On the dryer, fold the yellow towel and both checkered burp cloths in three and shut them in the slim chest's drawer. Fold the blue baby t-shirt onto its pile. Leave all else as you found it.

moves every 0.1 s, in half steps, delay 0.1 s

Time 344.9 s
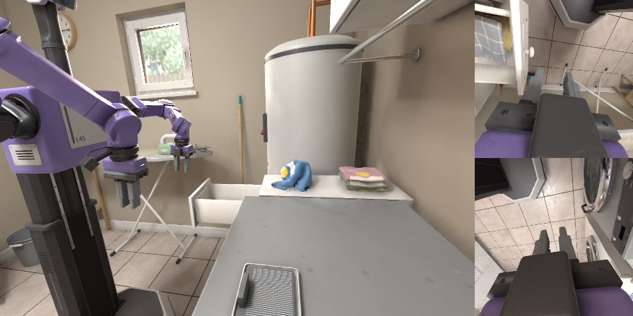C514 R422561382492600502597508477021e379453338 L425576502487599503404487523040e395501571

hold
hold
hold
hold
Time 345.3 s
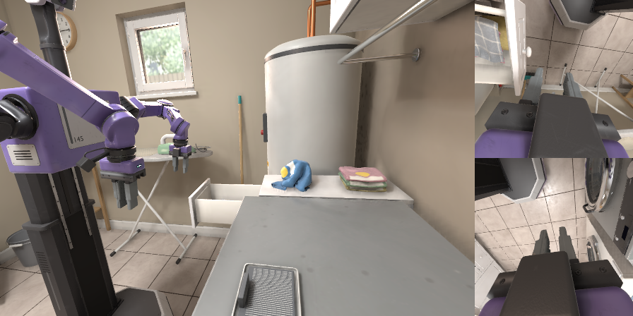C514 R423562382491600502597509477021e379453338 L427577502486599503404486523040e395501571

hold
hold
hold
L506516502498500493495
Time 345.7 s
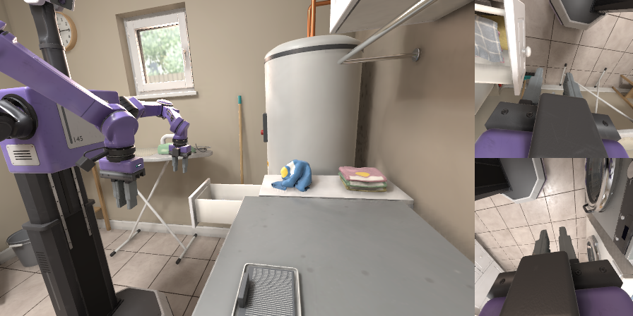C514 R423562382492600502597509477021e379453338 L426577502487599503404486523040e395501571

L509532505498500487485
L517558507494500477500
L527578508492500469491
L536592506490500462500
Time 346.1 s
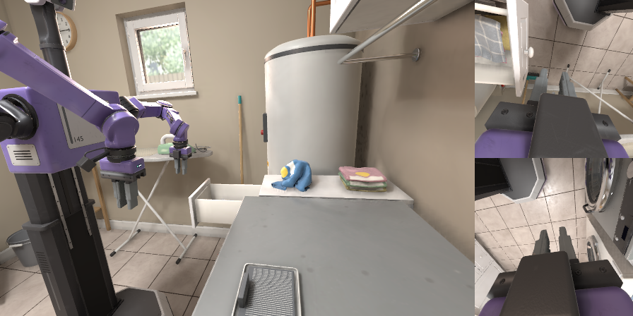C514 R423562382492600502597509477021e379453338 L427582502493600502403493523016e392504572

L544600506489498457493
L549600504490500455500
L553596503489500457500
L550584500490502462500
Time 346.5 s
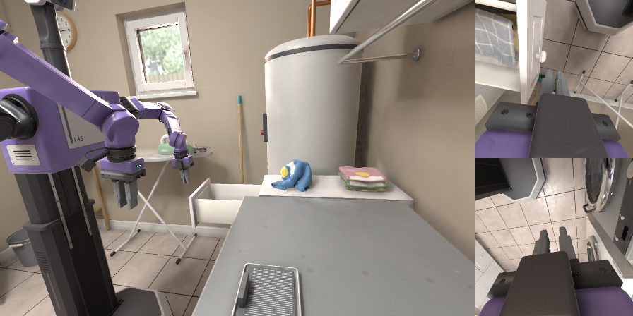C514 R423562382492600502597509477021e379453338 L435598504517599497404517522007e396502571

L543568496490502470500
L527544493
L512524493495502490503
L504508495497500495503
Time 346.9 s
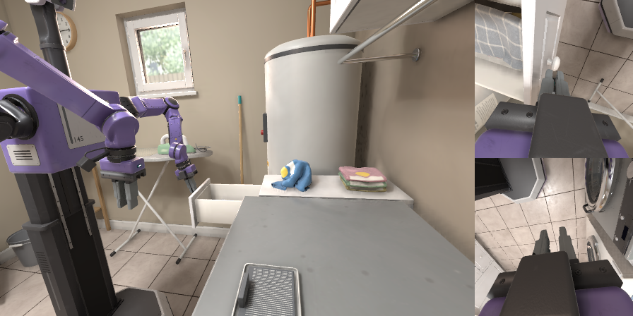C514 R423562382492600502597509477021e379453338 L441607503529596493407530522010e405499567

L501502498499500498497
hold
hold
hold
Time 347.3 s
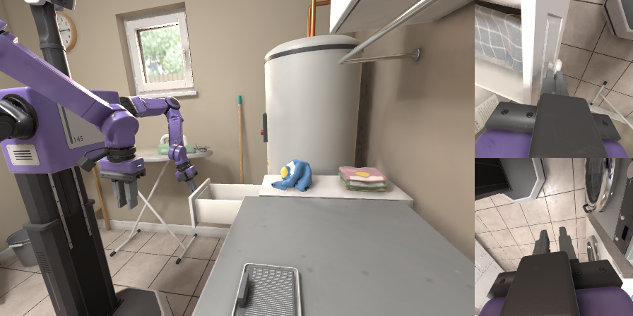C514 R423562382492600502597509477021e379453338 L441607503530595493407531522004e405499567

hold
L504498499
L509496498499500498500
L520492495499500496500
L529490492498500493500
L541492489498500493500
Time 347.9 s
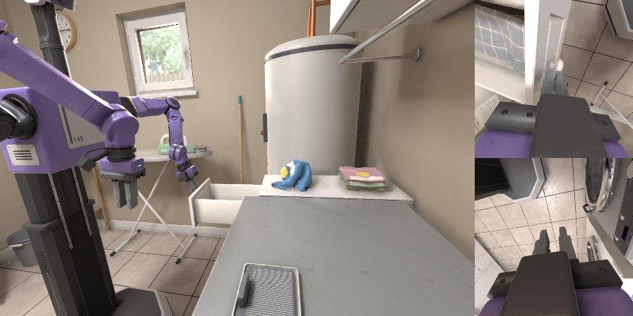C514 R423562382492600502597509477021e379453338 L443606503531595492408532522004e406498566

L550494487498500491500
L561496484498500491500
L571496483499500489500
L581498480498500487500
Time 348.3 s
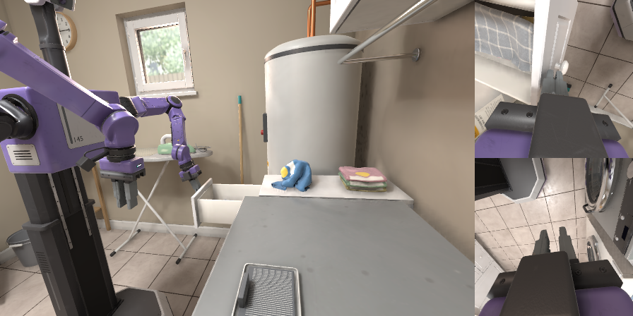C514 R423562382492600502597509477021e379453338 L449606501534594492409535521004e412497563

L590498478496500484500
L599498475496500484500
L608498473496500484500
L617498469497500482500
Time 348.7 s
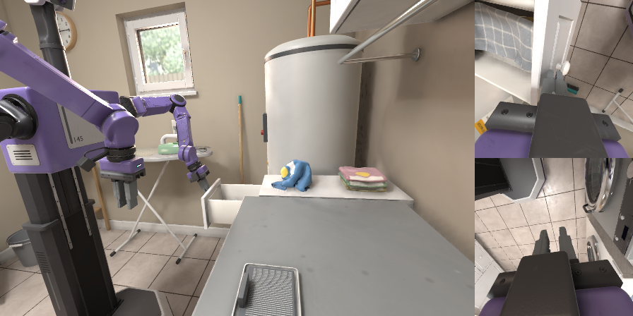C514 R422562382492600502597509477021e379453338 L464606498541591490412542521004e420495557

L624498467497500482500
L628498466495502482500
L630498467495502482500
L628498466495502482500
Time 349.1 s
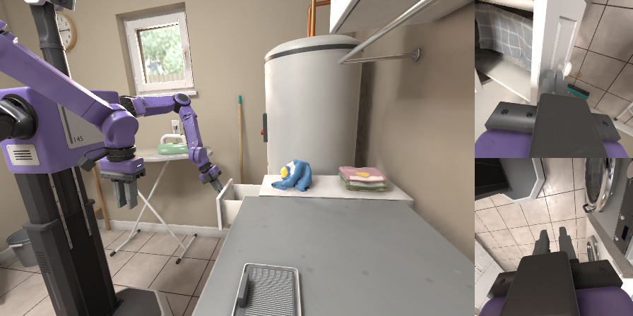C514 R423562382492600502597509477021e379453338 L480606494548587489415549520004e428496548

L626498468495500482500
L619498470497500482500
L610498472497500482500
L597498474497500482500
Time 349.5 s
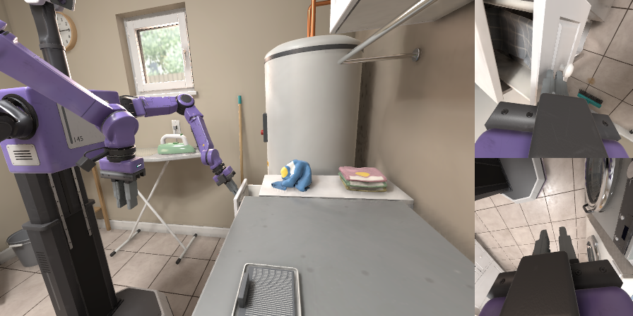C514 R423562382492600502597509477021e379453338 L499606489555582487420557519004e434499539

L586500477496500484500
L575500480496500486500
L565500484497500489500
L556500485498500491500
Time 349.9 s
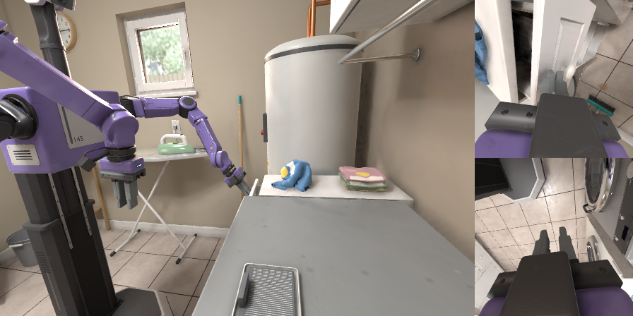C514 R423562382492600502597509477021e379453338 L512606486561578485424563518004e437502534

L550500487498500491500
L543500489
L536500490
L529500492
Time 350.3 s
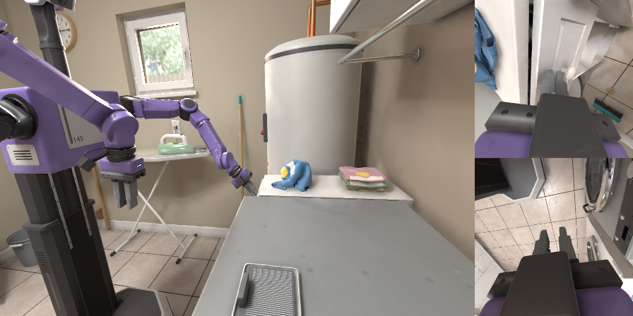C514 R423562382492600502597509477021e379453338 L519606484564575485427566517004e439505530

L525500493
L520500495501500498500
hold
L513500498
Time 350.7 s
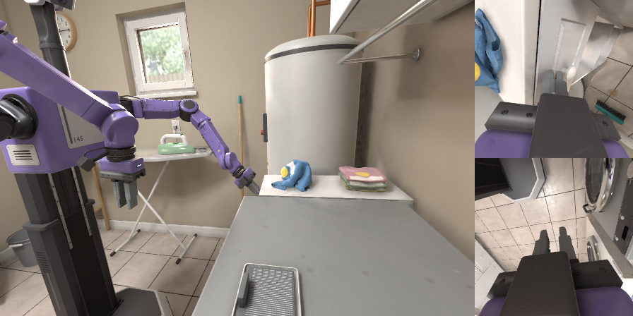C514 R422562382492600502597508477021e379453338 L522606484564575485427566517003e440505527

L513500498
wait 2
L500498500
L489496503
L471486508
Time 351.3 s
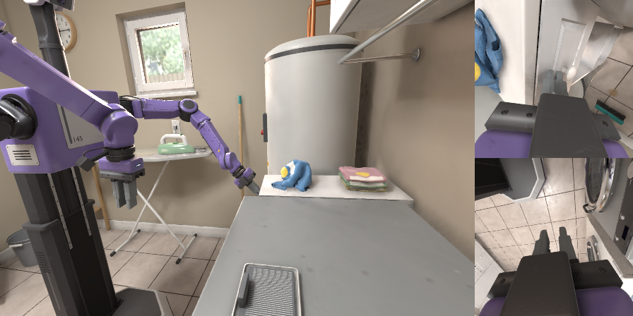C514 R423562382492600502597509477021e379453338 L522606484565575485427566517004e439505528

L455472512500500500510
L444446519501500504500
L450420523502500509508e474426553
L464396525502500513500
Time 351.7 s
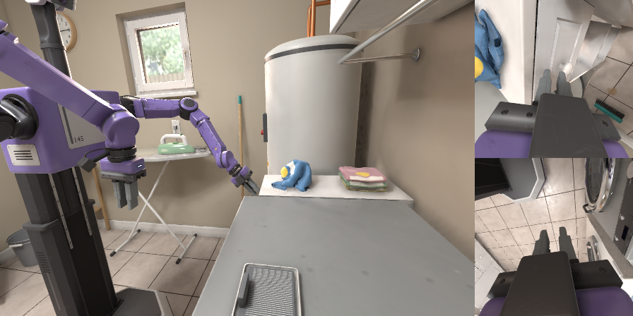C514 R423562382492600502597509477021e379453337 L516601485564575485427566517022e436499535

L474384526504500516509
L485378525503500518500
L491376524505500518508
L495376526505500520500e470384487
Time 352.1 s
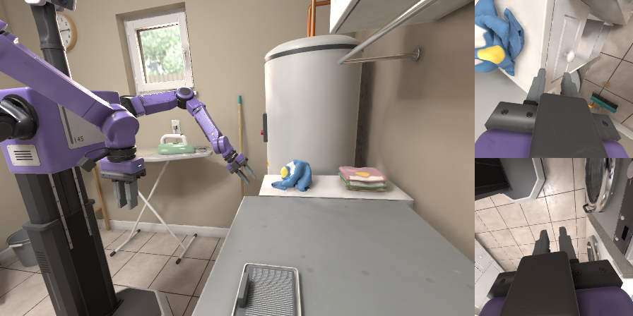C514 R423562382491600502597509477021e379454338 L512585489559580486422560518039e432482538

L499378527505500518505e466404496
L500394523503500518500e466434509
L499416518504500516500e471458514
L497446510
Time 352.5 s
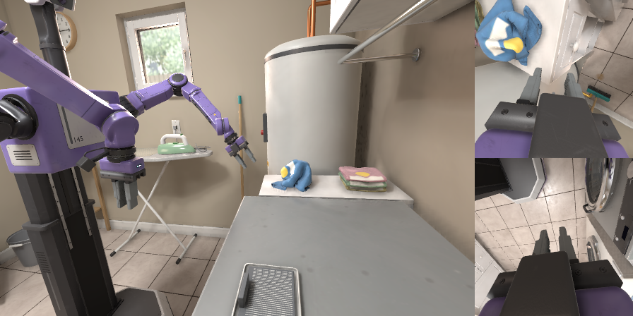C514 R423562382492600502597509477021e379454338 L512566493551585488417552520044e427470538

L498470506
hold
hold
hold
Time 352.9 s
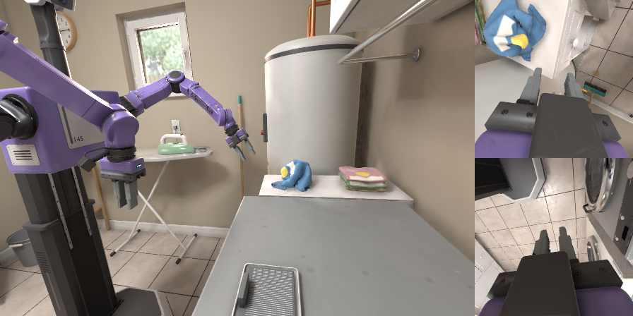C514 R423562382492600502597509477021e379453338 L511562494548587489416550520044e426469539

hold
B504500500
B516500500
B533500500
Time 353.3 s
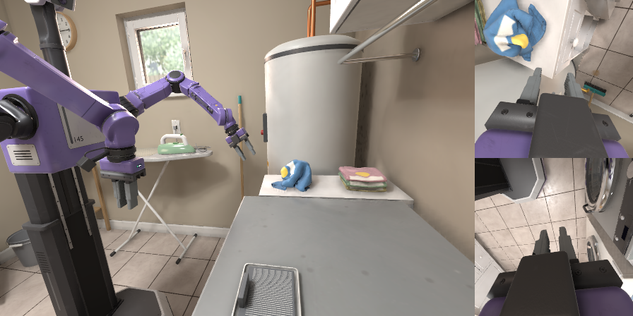C514 R423561382492600502597508477021e381453337 L512562494549587489416550520044e428469539

B547500500
B552500500
B547500500
B534500500
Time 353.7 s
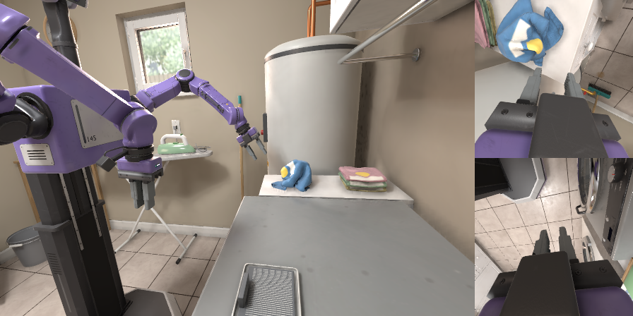C514 R445562377491600502597509477021e400453333 L533563489548587489415549520044e447469535

B516500500
hold
hold
hold
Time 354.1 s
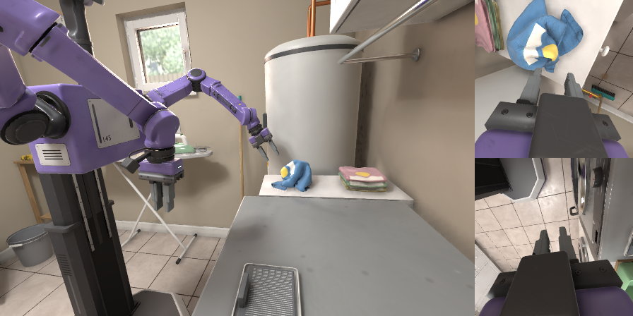C514 R447561377492600502597509477021e404453332 L535562489548587489416550520044e451469534

hold
hold
hold
hold
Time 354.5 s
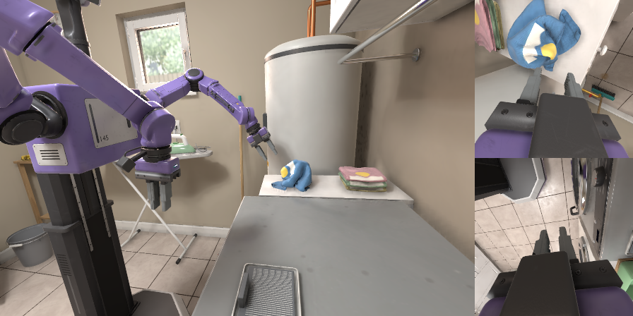C514 R448562377491600502597509477021e404453332 L537563488548587489415549520044e451469534

hold
L497506497501504502500
L498516491504510507500
L499530483506518514500
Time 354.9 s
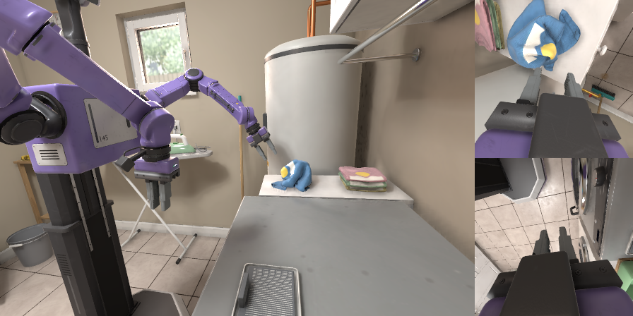C514 R447562377492600502597509477021e404453332 L536562488548587488416549521044e451469534

L495538480509524519497
L493542475510528522500
L491546474512530524500
L493546475512530524500
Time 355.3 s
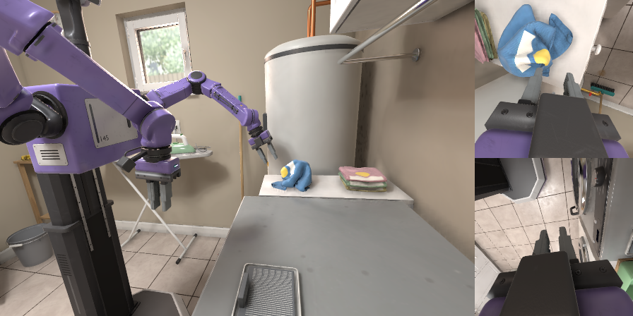C514 R447562377492600502597509477021e404453332 L535568485538592488414540533041e455474531

L493548475512530524500
L493546475510530524500
L491546474510530524500
L492538479508526521500
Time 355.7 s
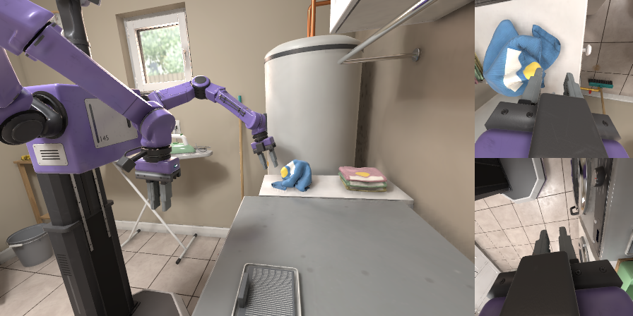C514 R447562377492600502597509477021e404453332 L534576481522597489417525550041e460481526

L493532481508520517500
L497520489505512512500
hold
L499504498
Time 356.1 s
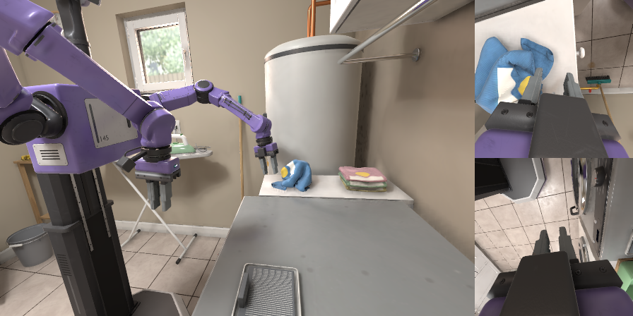C514 R447562377492600502597509477021e404453332 L533579479514598490420517558041e463485522

L498500499500502500500
hold
L500500500
hold
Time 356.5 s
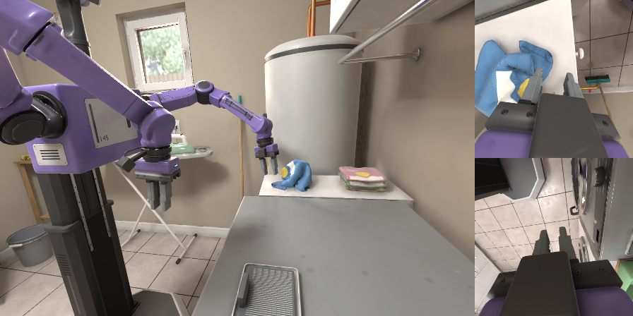C514 R447562377492600502597509477021e404453332 L533580479514599490421517558041e463485522

L502502501
L505510497501500502500
L508522494503500505500
L515536490506500508500
L520546487509500511500
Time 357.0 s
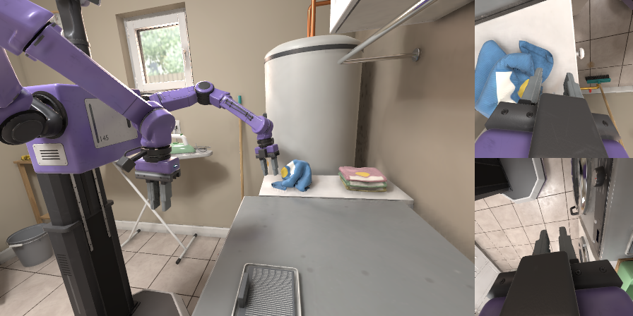C514 R447562377492600502597509477021e404453332 L534582478512599491420515559041e464487520

L518550489509500511500
L512546489508500509500
L506538493507500506500
L503532497503500505500
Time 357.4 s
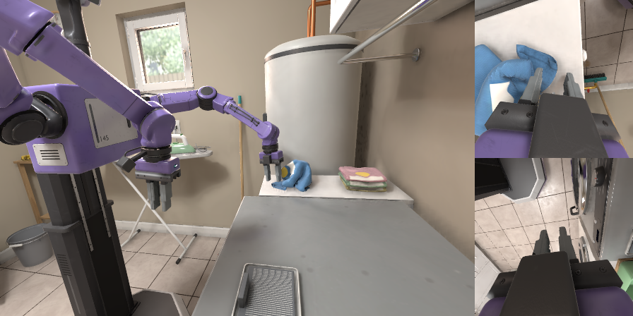C514 R447562377492600502597509477021e404453332 L537589477506600495420508559041e467494512

L501522498503500503500
L501516498501500502492
L502508499
L502506499500500500485
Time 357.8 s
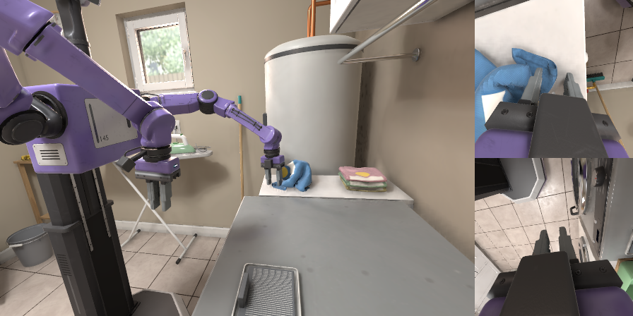C514 R447562377492600502597509477021e404453332 L537591476505600497420506559041e467497509

L503506497
L505506497500500500479
L505506497
L505506497500500500491
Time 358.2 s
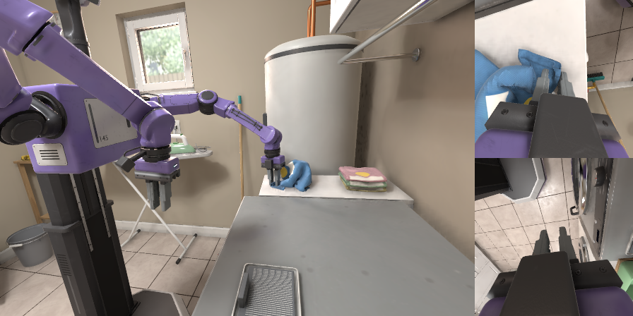C514 R447562377492600502597509477021e404453332 L537592476505600497420506559020e468497509

hold
L502506499500500500497
L503506497
L502506499501500502495
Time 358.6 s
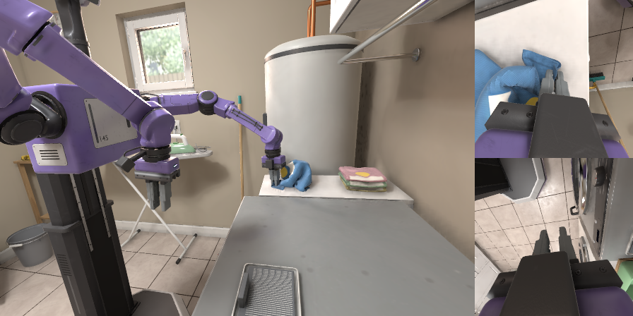C514 R447562377492600502597509477021e404453332 L538591476505600497420506559007e468498508

L503506497
hold
L502506499
hold
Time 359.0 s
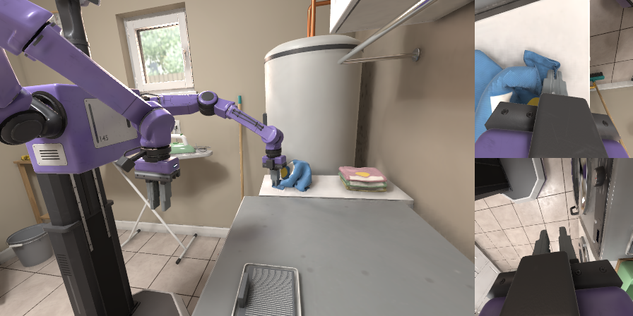C514 R447562377492600502597509477021e404453332 L538591475504600497420505559002e468498507

hold
hold
L498490499501496498500
L494470498501492496500
L490442497500486494500e494444527
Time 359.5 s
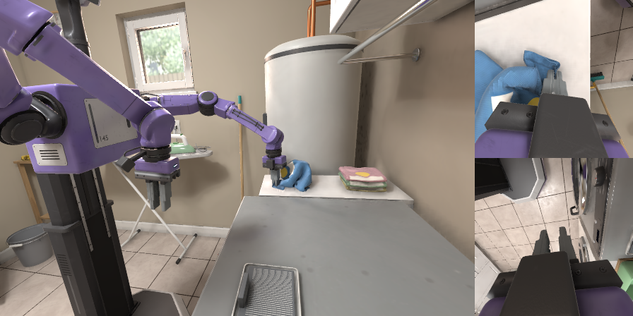C514 R447562377492600502597509477021e404454332 L538591475505600497419505558002e468497507

L485414494500482492500e487426536
L480396490496478491500
L479388488495472488500
L480386484491470487500
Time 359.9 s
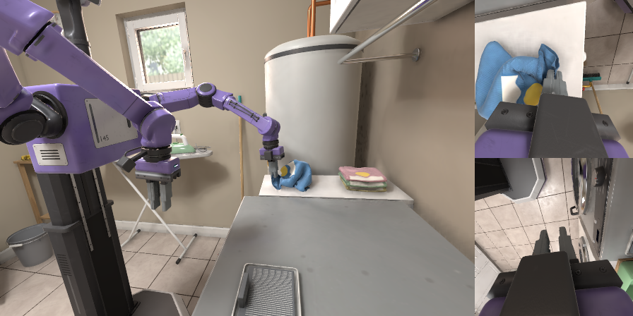C514 R447562377492600502597509477021e404453332 L536575474511599497413511548002e465485513

L480384482492468485500
L480386482490466485500
L481386480490466485500
L479392479489466486500e458428521
